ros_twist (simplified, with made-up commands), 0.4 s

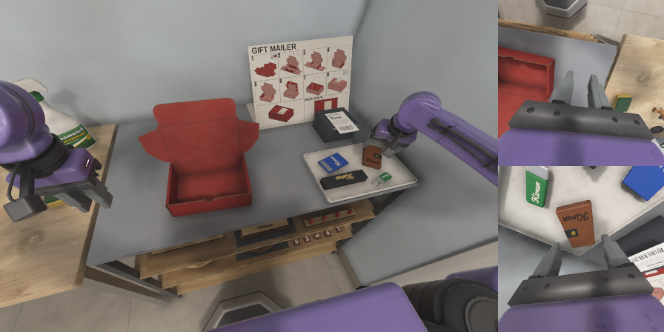R 495 -548 64, 30 -22 -93, 59 81 0, 73. L 377 240 197, 0 0 -100, 0 100 0, 29. Base. Head -12 51. Camera 124 -16 548, 61 -13 -78, -21 -98 0

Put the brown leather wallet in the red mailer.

right_twist: {linear: {x: -0.001, y: 0.001, z: -0.047}, angular: {x: 0.00, y: 0.00, z: 0.01}}
right_gripper: {position: 0.073}
left_twist: {linear: {x: 0.000, y: 0.000, z: 0.000}, angular: {x: 0.00, y: 0.00, z: 0.00}}
left_gripper: {position: 0.029}
cmd_vel: {linear: {x: 0.000, y: 0.000}, angular: {z: 0.000}}
head: {pan: 0.00, tilt: 0.00}
